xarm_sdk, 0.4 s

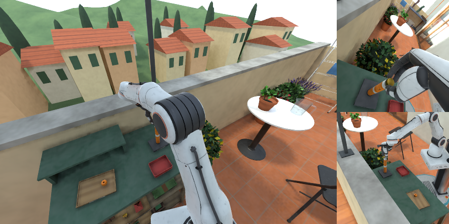R 638 98 1000, -2 0 -100, 13 -99 0, 18, tips 22 45 176, 34 86 178, 8 84 177, -14 58 81, -31 58 73. Base. Camera 26 141 1566, 77 -16 -62, -20 -98 0
arm.set_servo_cartesian([638.3, 97.7, 1000.2, -179.8, 1.0, 7.5])
arm.set_gripper_position(114)
arm.move_thumb(21.9, 45.4, 176.0)
arm.move_index(33.7, 86.2, 177.6)
arm.move_middle(8.2, 83.9, 177.5)
arm.move_ring(-14.1, 57.9, 81.2)
arm.move_little(-30.6, 58.2, 73.5)
base.move(0.0, 0.0, 0.0)

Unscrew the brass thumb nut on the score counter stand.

arm.set_servo_cartesian([636.9, 96.6, 1000.4, -179.4, 0.4, 53.0])
arm.set_gripper_position(21)
arm.move_thumb(21.9, 58.4, 171.9)
arm.move_index(32.7, 80.4, 175.9)
arm.move_middle(8.1, 78.2, 175.3)
arm.move_ring(-14.1, 59.9, 80.2)
arm.move_little(-30.6, 59.2, 72.5)
base.move(0.0, -0.1, 0.0)
